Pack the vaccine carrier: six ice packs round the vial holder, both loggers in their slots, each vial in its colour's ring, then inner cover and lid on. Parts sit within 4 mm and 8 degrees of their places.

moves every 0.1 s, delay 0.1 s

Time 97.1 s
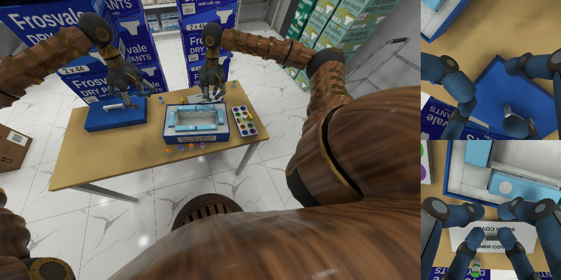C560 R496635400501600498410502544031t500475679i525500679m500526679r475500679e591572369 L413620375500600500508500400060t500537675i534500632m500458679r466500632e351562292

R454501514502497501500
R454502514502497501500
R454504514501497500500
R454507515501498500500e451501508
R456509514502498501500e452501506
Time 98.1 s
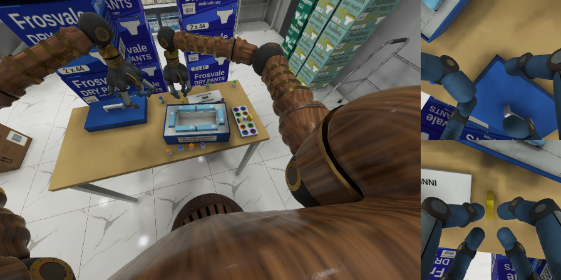C560 R455644414501600498407501536031t500475679i525500679m500526679r475500679e552574376 L413620375500600500508500400060t500537675i534500632m500458679r466500632e351562292

hold
hold
L500500499
hold
hold
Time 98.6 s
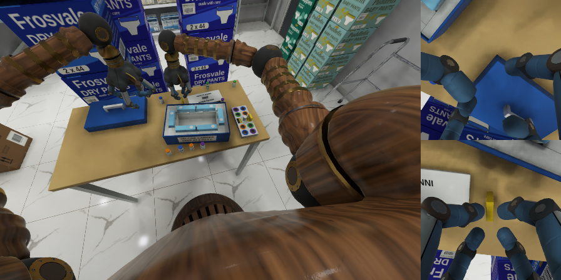C560 R454646414500600499407501536031t500475679i525500679m500526679r475500679e552575376 L413620375500600500508500400060t500537675i534500632m500458679r466500632e351562292

hold
R502500499 L502499500
hold
L501499499
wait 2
R500509499501501500500t500498500i502500500m500501500r499500500
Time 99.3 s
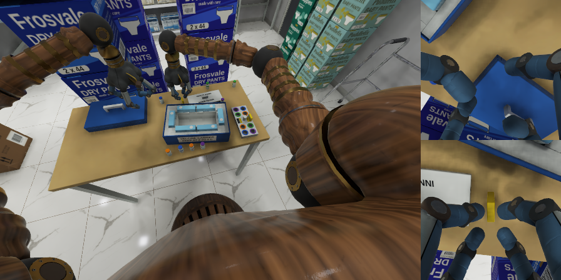C560 R455646414500600499407501536031t500475679i525500679m500526679r475500679e552575376 L413620375500600500508500400060t500537675i534500632m500458679r466500632e351562292

R501519499
R501520499500501500500
R501515499
R500508499
hold
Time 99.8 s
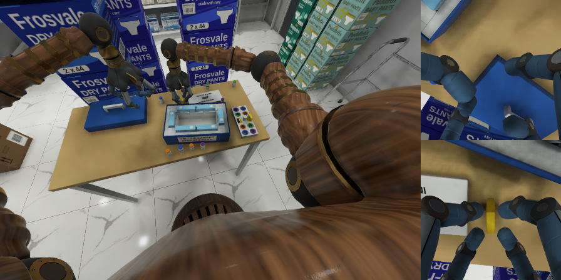C560 R455655414500600499407501537034t500473679i527500679m500526679r474500679e552580375 L413620375500600500508500400060t500537675i534500632m500458679r466500632e351562292

R501498499
hold
hold
hold
Rt500505500i494500500m500495500r505500500
hold
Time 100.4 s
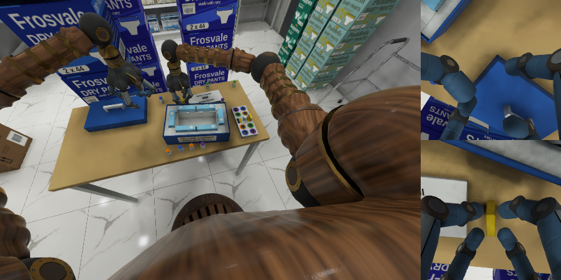C560 R455655414500600500407500537034t500473679i527500679m500526679r474500679e552580376 L413620375500600500508500400060t500537675i534500632m500458679r466500632e351562292

Rt500505500i494500500m500494500r505500500
Rt500505500i494500500m500494500r505500500
Rt500505500i494500500m500494500r505500500
Rt500500499i498500499m500498499r505500500
Rt500503497i494500496m500494496r504500497
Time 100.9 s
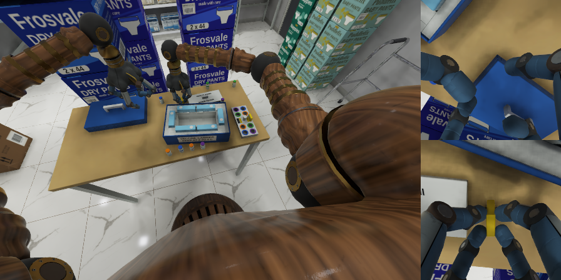C560 R455655414500600500407500537021t500480680i520500681m500520680r480500680e552580376 L413620375500600500508500400060t500537675i534500632m500458679r466500632e351562292

Rt500505497i492500495m500492495r506500496
R500494499m499493496
R500484499m499494497r505501497e496489502
R502471498
R505458497500501500500i493499497
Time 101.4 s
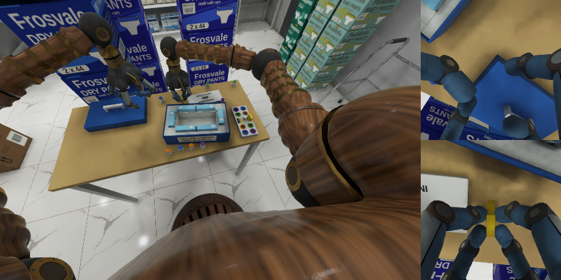C560 R455648414500600500407500538019t500480679i519501679m500519679r481499678e553576376 L413620375500600500508500400060t500537675i534500632m500458679r466500632e351562292

R512454494500502500500
R523457489500503500500e520479501
R535465485
R543474481499502500500
R547484479499503500500
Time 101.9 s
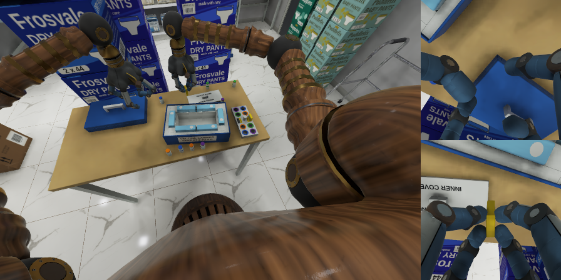C560 R467628409500600501409500541019t500480679i519501679m500519679r480499678e564567376 L413620375501600500508500400060t500537675i534500632m500458679r466500632e351562292

R548491478499503500500i494498497e546500490
R549496477499503499500e545500488
R550498477499503499500e545504485
R550500477e546505482
R549501477499502499500e545504480
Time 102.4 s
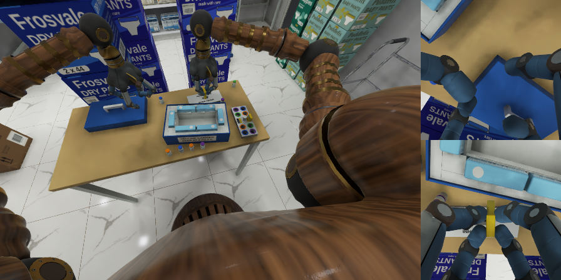C560 R494625397500600501411499546019t500480679i519500679m500519679r480499678e591567370 L413620375500600500508500400060t500537675i534500632m500458679r466500632e351563292

R549503477498503499500e542508478
R549504477498503500500e544508474
R548507477499503500500
R548510478499503499500
R546515479499502499500
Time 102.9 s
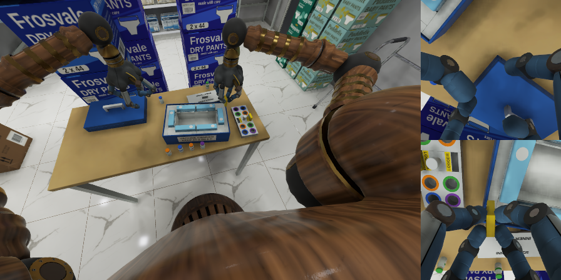C560 R521627385500600501414499550019t500480679i519500679m500519679r480499678e617570355 L413619375500600500508500400060t500537675i534500632m500458679r466500632e351562292

R543522480499502499500i494497497m500495498r506502498e535515466
R533528483499503499500e527515471
R520533489
R510530494500501499500
R503522498
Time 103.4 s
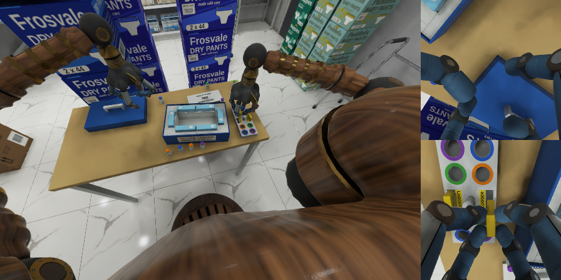C560 R539644377500600500416500554020t500480679i519500679m501519679r481500679e635581337 L413620375500600500508500400060t500537675i534500632m500458679r466500632e350562292

R500512499
R499504499
hold
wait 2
Rm498494497r505501497
hold
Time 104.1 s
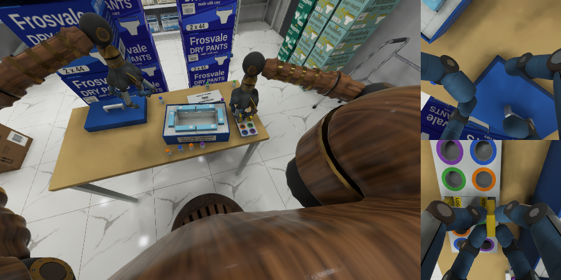C560 R539647377501600500416501554020t500480679i519500679m501519679r481500679e635583336 L413620375500600500508500400060t500537675i534500632m500458679r466500632e351562292

R499498498
hold
R499499499
hold
hold
R499502499500502500500
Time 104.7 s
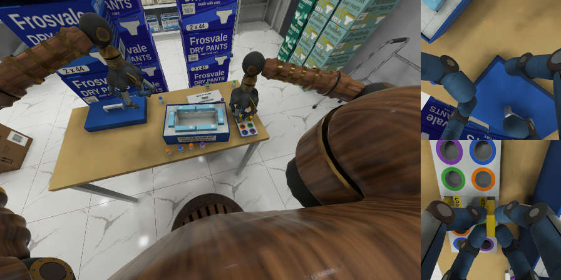C560 R539647377501600500416501554019t500480679i519500679m500519679r481500678e635583336 L413620375500600500508500400060t500537675i534500632m500458679r466500632e351562292

R499504499499503500500
R499505499
R499505499
R500505498
R500505498
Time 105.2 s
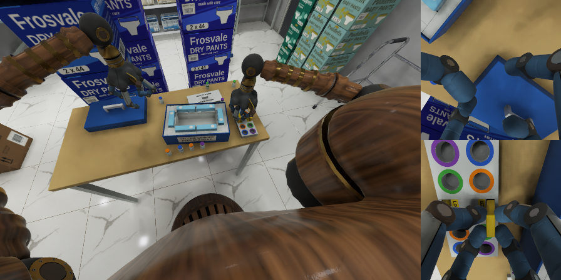C560 R539650377501600499417501556019t500480679i519500679m500519679r481500678e634585336 L413620375500600500508500400060t500537675i534500632m500458679r466500632e351562292

R499505499
R499505499
R500505499
R500504499
R499502499
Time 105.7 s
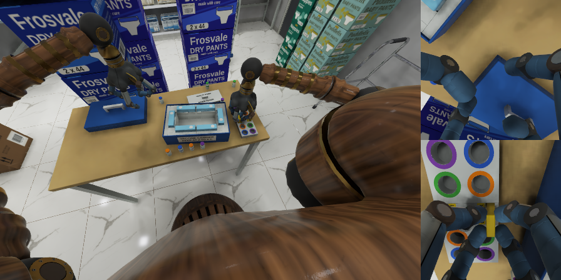C560 R539653377501600499417501556019t500480679i519500679m500519679r481500678e634587336 L413620375500600500508500400060t500537675i534500632m500458679r466500632e351562292

hold
hold
Rt500503499i495498498m498496499r504501498
Rt500501499i498499499m499499499r501500499
Rt500499500i501500500m500501500r499500500
Rt500499500i501500500r499500500
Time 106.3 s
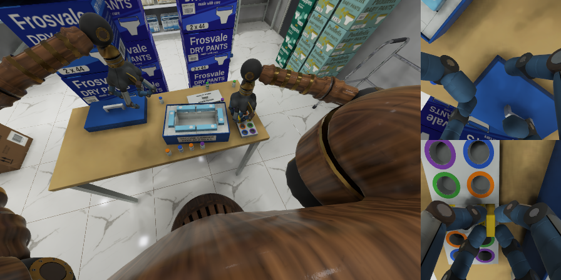C560 R539654377501600499417501556020t500480679i519500679m500519679r480499679e634587336 L413620375500600500508500400060t500537675i534500632m500458679r466500632e351562292

Rt500498500i502500500m500502500r498501500
Rt500497500i503500500m500503500r497501500
Rt500496500i505499500m500505500r495501500
Rr497500500
Ri503500500
Rm499501500
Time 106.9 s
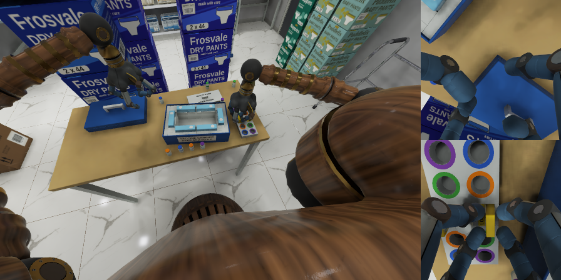C560 R539654377501600499417501556030t500475679i524500679m501524679r476500678e634587336 L413620375500600500508500400060t500537675i534500632m500458679r466500632e351562292

R500498498r499500500 L500499498
R500490498e499491504 L504499493
R499479499e497486507 L510498486
R493469501e493485512 L518497478
R485465504e487483519 L524496471
